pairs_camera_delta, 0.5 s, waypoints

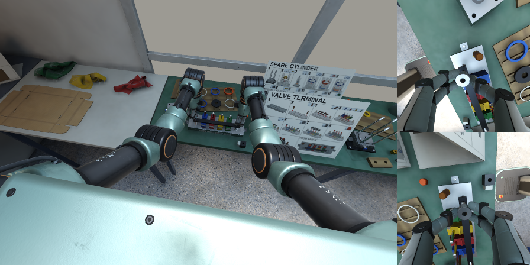R 204 -61 813, 0 52 86, -23 83 -50, 15, tips 0 -17 145, 12 15 146, -12 15 146. L -17 -95 833, 0 51 86, 53 -73 43, 15, tips 0 17 145, 12 -16 146, -12 -15 146. Base. Camera 788, 0 -50 -86

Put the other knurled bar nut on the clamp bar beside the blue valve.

R: position x=+1 y=-1 z=+1 grip=-15 thumb thumb_x=+0 thumb_y=+24 thumb_z=-11 index index_x=+0 index_y=-18 index_z=-8 middle middle_x=+0 middle_y=-22 middle_z=-10 | L: position x=+0 y=+0 z=+0 rotation rx=+0.0 ry=+0.0 rz=+0.1 grip=-15 thumb thumb_x=+0 thumb_y=-24 thumb_z=-12 index index_x=+0 index_y=+20 index_z=-9 middle middle_x=+0 middle_y=+20 middle_z=-9 | base forward=+0 left=+0 turn_left=+0.0
